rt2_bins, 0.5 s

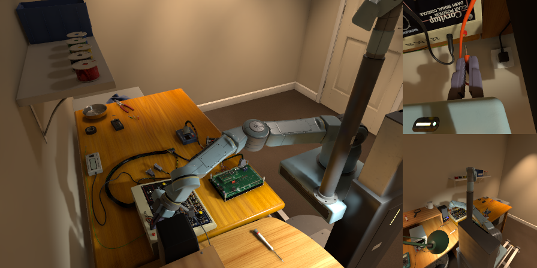R 59 826 133, -2 62 -79, -100 -3 0, 7. Camera -519 902 896, 74 -33 -58, -42 -91 -2

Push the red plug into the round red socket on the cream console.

0 128 130 121 130 128 128 254
